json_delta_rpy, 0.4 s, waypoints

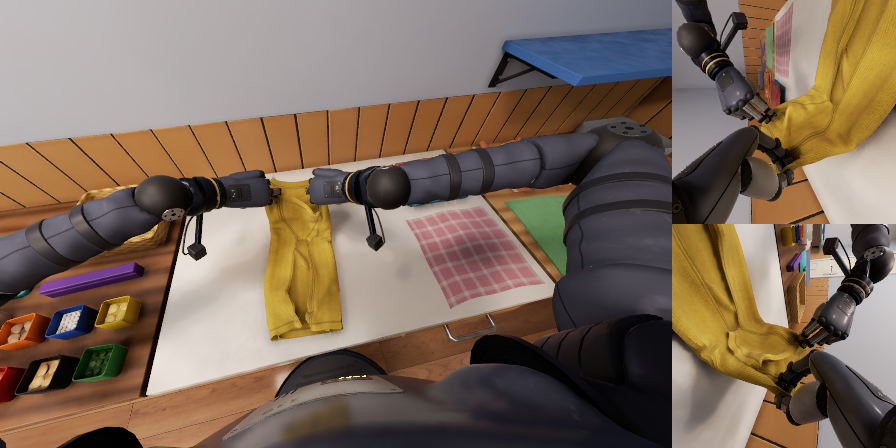R 518 -69 930, 74 -11 -66, 13 99 -1, 1, tips 16 42 122, 23 58 125, 6 58 125, -10 43 56, -22 42 51. L 541 81 931, 74 -12 -66, 15 99 -2, 1, tips 17 -42 122, 23 -58 125, 7 -57 125, -10 -43 56, -22 -41 51. Base. Head -11 53. Camera 123 -15 1333, 59 -12 -80, -20 -98 0

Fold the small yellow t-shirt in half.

{"right": {"position": {"x": -24.6, "y": 3.5, "z": 23.8}, "rotation": {"roll": -1.6, "pitch": -8.4, "yaw": 0.2}, "grip": 0.00, "thumb": {"thumb_x": 1.3, "thumb_y": 14.3, "thumb_z": -6.2}, "index": {"index_x": -1.8, "index_y": -10.2, "index_z": -4.0}, "middle": {"middle_x": -0.1, "middle_y": -7.9, "middle_z": -3.5}, "ring": {"ring_x": -0.2, "ring_y": 0.3, "ring_z": -0.1}, "little": {"little_x": 0.4, "little_y": 0.0, "little_z": 0.0}}, "left": {"position": {"x": -25.1, "y": 2.9, "z": 22.8}, "rotation": {"roll": -0.3, "pitch": -8.2, "yaw": 0.7}, "grip": 0.00, "thumb": {"thumb_x": 1.0, "thumb_y": -15.2, "thumb_z": -6.3}, "index": {"index_x": -1.4, "index_y": 9.0, "index_z": -3.1}, "middle": {"middle_x": -1.1, "middle_y": 9.0, "middle_z": -4.5}, "ring": {"ring_x": -0.1, "ring_y": -0.3, "ring_z": -0.3}, "little": {"little_x": 0.7, "little_y": 0.8, "little_z": 0.3}}, "base": {"forward": 0.2, "left": 0.0, "turn_left": 0.0}}
